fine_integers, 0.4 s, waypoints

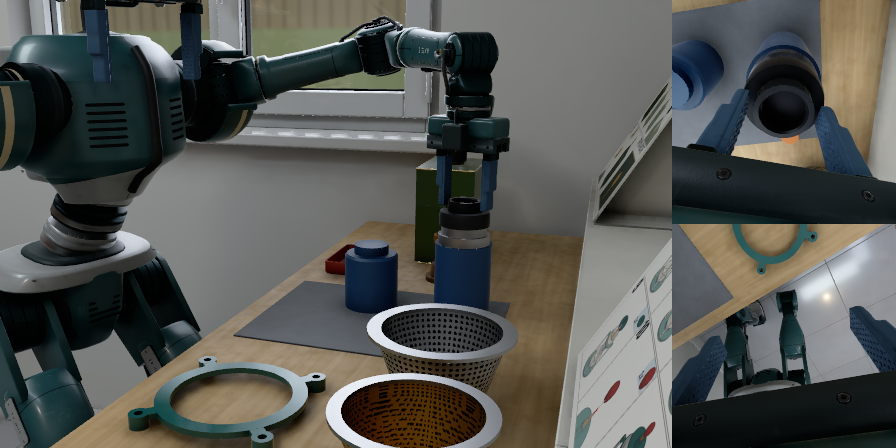R 377 -177 378, 0 0 -100, 0 -100 0, 110. L 550 247 184, 0 0 -100, 100 -6 0, 60. Base. Camera 1041 -704 399, -59 77 -23, 79 61 -1
37692,-17741,37824,-31408,2,-5,11000,54997,24705,18377,22841,21488,-20,6002,0,0,0

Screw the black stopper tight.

37703,-17729,37821,-31410,0,-9,11000,54961,24723,18311,11512,29187,23,6001,-43,28,1
